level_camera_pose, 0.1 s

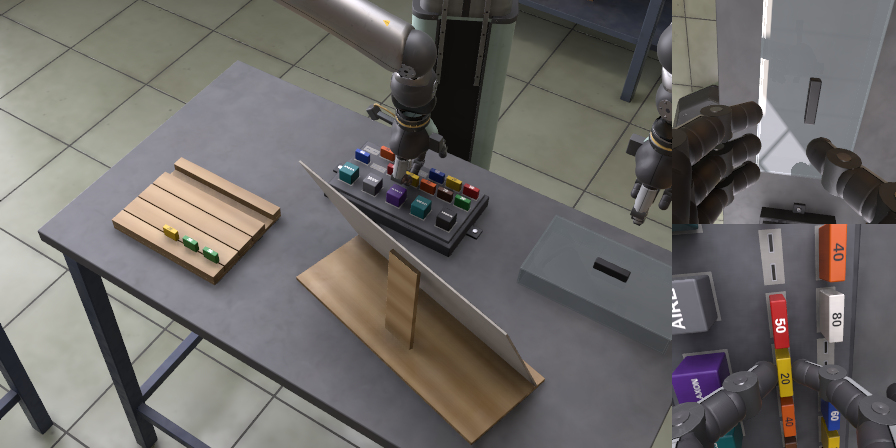R 129 1157 1125, 4 100 9, 56 -9 82, 7, tips 0 -13 144, 23 79 145, 0 12 146, -23 78 145. L 480 1020 919, 4 100 6, -54 7 -84, 29, tips 0 24 145, 23 -23 147, 0 -23 147, -23 -23 147. Base. Camera 2075, -1 76 66, 100 1 0
R532789531504600509556491582007t500500500i500500500m500500500r500500500 L620755480504600506446507416029t500500500i500500500m500500500r500500500 B500500500

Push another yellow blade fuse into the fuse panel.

R532786531504600509556491582010t500498500m500500499 L620755480504600506446507416030
